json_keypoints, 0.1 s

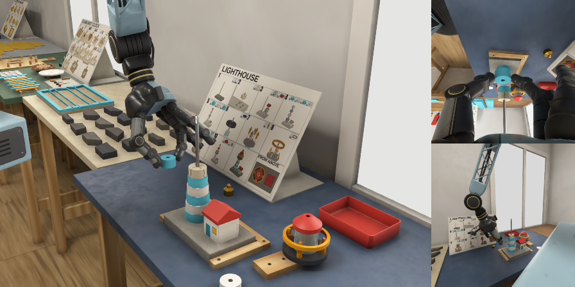R 491 -163 143, -12 -47 -88, 95 -31 3, 32, tips 0 -29 176, 30 111 168, 0 26 178, -30 111 168. Camera -281 -840 576, 76 53 -37, 57 -82 0
{"arm": {"points": [505.3, -107.1, 247.8, 466.2, -155.2, 141.8, 515.8, -171.1, 143.6], "thumb": [0.0, -29.4, 175.6], "index": [30.3, 110.8, 167.6], "middle": [0.0, 26.1, 177.9], "ring": [-30.3, 110.7, 167.9]}}

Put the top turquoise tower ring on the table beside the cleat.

{"arm": {"points": [510.0, -88.8, 195.9, 478.6, -139.0, 89.8, 514.5, -150.4, 91.3], "thumb": [0.0, -26.8, 174.8], "index": [30.3, 110.7, 167.7], "middle": [0.0, 22.8, 177.0], "ring": [-30.3, 111.4, 167.1]}}
